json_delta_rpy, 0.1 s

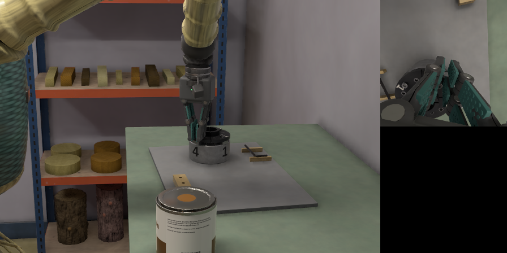R 608 34 96, 0 0 -100, -88 48 -1, 9. Base. Camera 300 -1291 517, 21 94 -29, 98 -21 2

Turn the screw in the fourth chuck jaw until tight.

{"arm": {"position": {"x": -2.3, "y": 3.4, "z": 0.0}, "rotation": {"roll": 0.0, "pitch": 0.0, "yaw": -11.0}, "grip": 0.05}}
